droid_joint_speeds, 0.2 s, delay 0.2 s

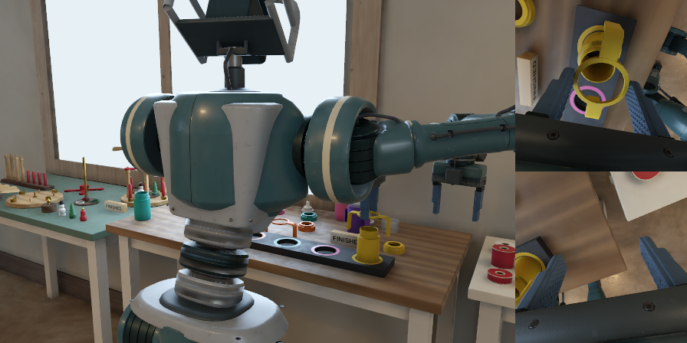R joints 104 60 -107 95 -84 84 -136, 481 -337 173, 1 0 -100, -18 -98 0, 82. L joints 84 -11 -83 66 -100 95 -13, 440 -136 154, 1 0 -100, -100 0 -1, 58. Torso joints 396. Base. Camera -666 -482 483, 83 52 -19, 53 -85 0

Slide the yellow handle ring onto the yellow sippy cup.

[0.00, 0.00, 0.00, 0.00, 0.00, 0.00, 0.00, 0.25, -0.01, 0.00, -0.01, -0.01, -0.01, -0.01, 0.00, 0.53, 0.000, 0.000, 0.000, 0.00]
